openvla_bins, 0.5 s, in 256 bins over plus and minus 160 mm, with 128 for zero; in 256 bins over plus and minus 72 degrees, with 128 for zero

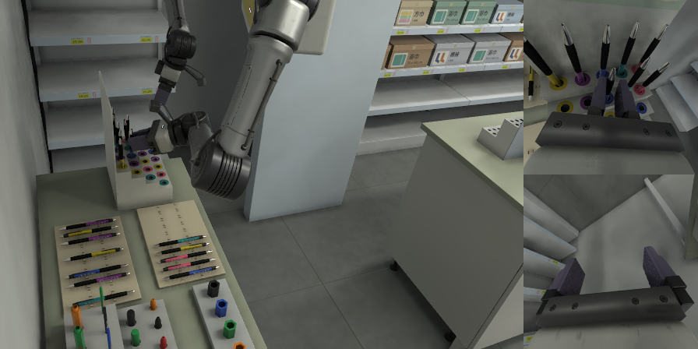R -317 -268 1529, -42 73 54, -1 59 -80, 94. L -338 -89 1268, -98 18 13, -1 -60 80, 17. Base. Camera 871, 12 -80 -59

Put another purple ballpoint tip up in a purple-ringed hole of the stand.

128 128 128 128 128 128 255 155 152 103 130 132 117 46 128 128 128
